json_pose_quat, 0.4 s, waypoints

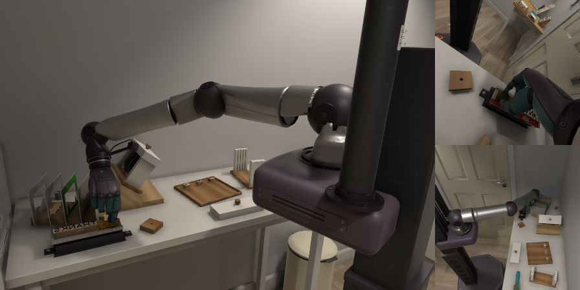R 533 279 69, 0 0 -100, -96 29 0, 11, tips 16 28 124, 16 63 126, 7 45 62, -10 43 56, -22 42 51. Base. Camera -237 653 533, 67 -68 -29, -70 -71 4
{"arm": {"position": [0.533, 0.279, 0.069], "rotation": [0.003, -0.595, 0.803, 0.000], "gripper": 0.011, "thumb": [0.016, 0.028, 0.124], "index": [0.016, 0.063, 0.126], "middle": [0.007, 0.045, 0.062], "ring": [-0.010, 0.043, 0.056], "little": [-0.022, 0.042, 0.051]}, "base": [0.000, 0.000, 0.000]}

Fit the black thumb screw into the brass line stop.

{"arm": {"position": [0.534, 0.279, 0.066], "rotation": [0.002, -0.569, 0.823, 0.000], "gripper": 0.000, "thumb": [0.017, 0.042, 0.120], "index": [0.018, 0.049, 0.121], "middle": [0.007, 0.044, 0.063], "ring": [-0.011, 0.043, 0.055]}}
